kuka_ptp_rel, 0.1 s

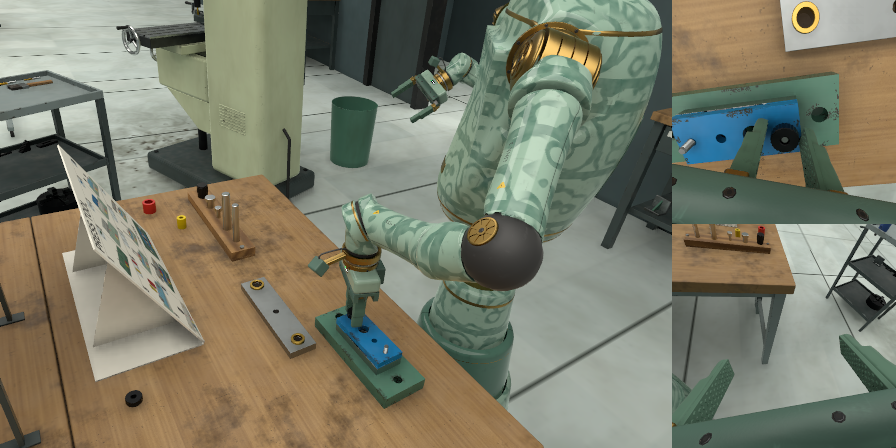R joints -32 23 55 114 -118 89 -111, 272 -483 238, 74 36 -57, 62 -70 37, 110. L joints 15 63 -55 117 71 -86 -79, 268 312 70, -1 0 -100, 42 -91 0, 35. Torso joints 510. Base. Camera 200 1022 699, 14 -84 -52, -97 -21 8

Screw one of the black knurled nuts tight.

L: PTP_REL {A1 -0.73, A2 -0.18, A3 1.06, A4 -0.06, A5 0.23, A6 -0.27, A7 11.96}
